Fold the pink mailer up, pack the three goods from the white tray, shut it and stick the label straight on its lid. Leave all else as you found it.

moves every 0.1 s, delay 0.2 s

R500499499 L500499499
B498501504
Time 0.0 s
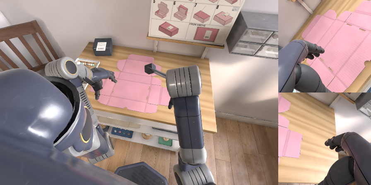C555 R538610324500600500555500584096t515488623i521606624m504606625r487607622l472604602e541618255 L462624342500600500445500417096t515512623i521394624m504394625r487393622l472396602e464632279 E534555

B494505516
B488510531
R497499498 B483515544
B478518555
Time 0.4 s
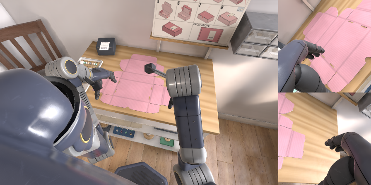C555 R537610324500600500555501584096t515488623i521606624m504606625r487607622l472604602e540618255 L462624342499600500445499417096t515512623i521394624m504394625r487393622l472396602e464632280 E534555

B475520564
B473521568
B472522569
L502499498 B473521567
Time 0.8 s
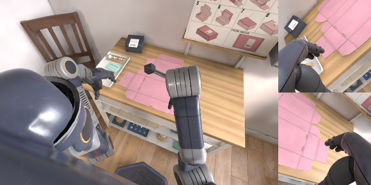C556 R537610323500600500555500584096t515488623i521606624m504606625r487607622l472604602e543618254 L462624342500600500445500416096t515512623i521394624m504394625r487393622l472396602e468632280 E534555

B476519561
B480516552
B485512540
B490508526
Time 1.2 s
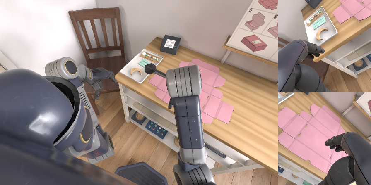C555 R538610324500600500555500584096t515488623i521606624m504606625r487607622l472604602e542618255 L463624342500600500445500416096t515512623i521394624m504394625r487393622l472396602e465632279 E534555

B496504511
hold
hold
hold
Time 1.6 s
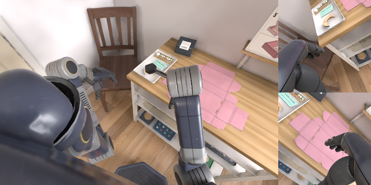C555 R538610324500600500555500584096t515488623i521606624m504606625r487607622l472604602e542618256 L463624342500600500445500417096t515512623i521394624m504394625r487393622l472396602e465632279 E534555

hold
hold
hold
hold
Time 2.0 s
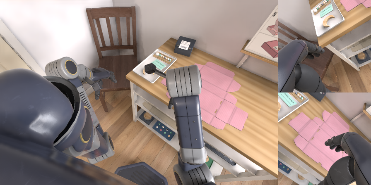C555 R538610324500600500555500584096t515488623i521606624m504606625r487607622l472604602e541618255 L462624342500600500445500416096t515512623i521394624m504394625r487393622l472396602e464632279 E534555

hold
E493499
E472495
E440488
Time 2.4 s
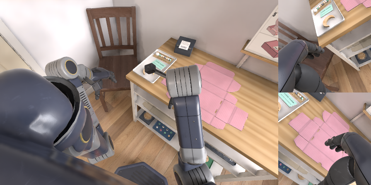C555 R538610324500600500555500584096t515488623i521606624m504606625r487607622l472604602e540618255 L462624342500600500445500416096t515512623i521394624m504394625r487393622l472396602e464632279 E534555

E407482
E383478
E374476
E383478
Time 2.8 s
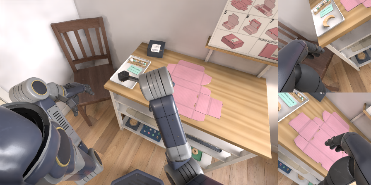C552 R511611330500600500530500596096t515488623i521606624m504606625r487607622l472604602e533619265 L433625326500600500470500404096t515512623i521394624m504394625r487393622l472396602e453633266 E518552

E407482
E442489
hold
hold
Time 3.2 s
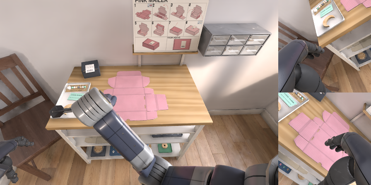C547 R463613321500600500481500598096t515488623i521606624m504606625r487607622l472604602e513621274 L397627282500600500519500402096t515512623i521394624m504394625r487393622l472396602e442635238 E490547

hold
hold
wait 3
Rt514509502i501506498m500502500
Rt545536498i502518491m500514497r499507498l499501499
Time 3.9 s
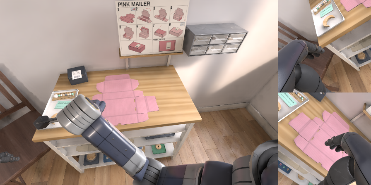C546 R458613319500600500475500597096t515488623i521606624m504606625r487607622l472604602e510621275 L393627275500600500525500403096t515512623i521394624m504394625r487393622l472396602e441635234 E486546

Rt559566481i504527484m500523494r498516493l497504498
Rt541586461i505530477m500535485r496530483l493511492
Rt502581454i503519483m500529484l490519483
Rt480553468i502510490m501518487r497520484l492513488
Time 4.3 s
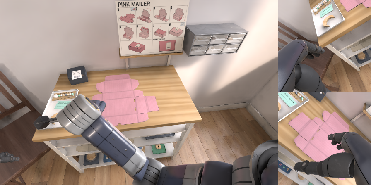C546 R458613319500600500475500597077t570534615i524627613m504625621r486618617l470605602e510621275 L393627275500600500525500403096t515512623i521394624m504394625r487393622l472396602e441635234 E486546

Rt481523487m501509492
Rt490505499i501501499m500497502r499505495
Rt494495509i502491508m500459520r501480514l499495504
Rt489487515i502479515m500407507r504425518l505460516
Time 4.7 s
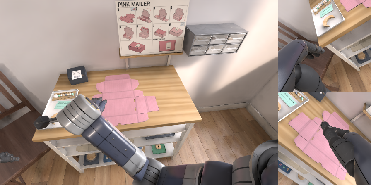C546 R458613319500600500475500597029t560601576i526639602m505651605r483643599l462619590e510621275 L393627275500600500525500403096t515512623i521394624m504394625r487393622l472396602e441635234 E486546

Rt481481516i502481513m501400460r507397481l514425497
Rt481484510i501482509m501437439r506422445l516428461
Rt485490503i500489505l505460449
Rt492496500r501497475l505492467
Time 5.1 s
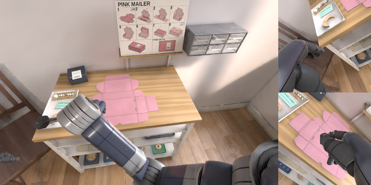C546 R458613319500600500475500597000t544586593i529619617m505545595r489550603l473559600e510621275 L394627275500600500525500403096t515512623i521394624m504394625r487393622l472396602e441635234 E486546

Rt498497501m500500495r500500494l503502490
Rt500498501m500500498r500501495l501501497
R501499500r500501496
R499499502500498500500t500499500r500500498
